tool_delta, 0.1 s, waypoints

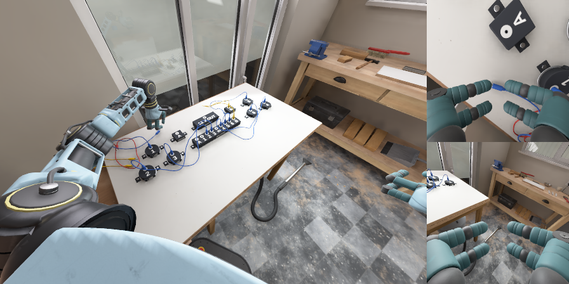R 531 358 180, 36 36 86, 92 -27 -27, 25, tips 19 -21 109, 19 21 109, -19 21 109, -19 -21 109. L -284 521 546, -1 100 0, -6 0 -100, 17, tips 19 17 108, 19 -16 108, -19 -16 108, -19 16 108. Base. Head 22 50. Camera 591, 0 76 64, 100 0 0

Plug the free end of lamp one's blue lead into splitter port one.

R500500499500501500500t500500500i500500500m500500500r500500500 L501505496499500529497t500499499i500503498m500503498r500497498 B500500500 E497501
